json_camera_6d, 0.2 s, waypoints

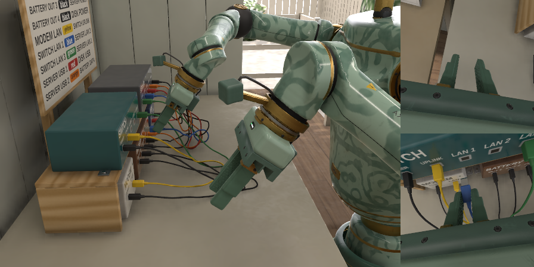R -100 -19 909, -55 78 31, -1 -38 93, 15. L 28 83 531, -57 76 31, -1 -39 92, 29. Base. Camera 1324, -2 -92 -39
{"right": {"position": [-0.100, -0.019, 0.909], "rotation": [-0.834, -0.506, -0.220, -0.015, -0.378, 0.926], "gripper": 0.015}, "left": {"position": [0.028, 0.083, 0.531], "rotation": [-0.823, -0.519, -0.230, -0.012, -0.389, 0.921], "gripper": 0.029}, "base": [0.000, 0.000, 0.000]}

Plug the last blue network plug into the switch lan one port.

{"right": {"position": [-0.106, -0.017, 0.911], "rotation": [-0.832, -0.510, -0.216, -0.010, -0.375, 0.927], "gripper": 0.000}, "left": {"position": [0.028, 0.083, 0.531], "rotation": [-0.823, -0.519, -0.230, -0.012, -0.390, 0.921], "gripper": 0.029}, "base": [0.000, 0.000, 0.000]}
